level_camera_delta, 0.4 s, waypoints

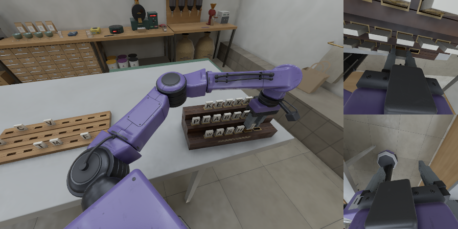R 636 172 -180, 0 100 0, 58 0 -82, 94. L 336 414 346, 0 100 0, 99 0 17, 29. Base. Head 45 46. Camera 1557, 0 72 69, 100 0 0

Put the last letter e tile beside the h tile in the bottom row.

R500500500 L500511500500500500485 B500500500 E499500
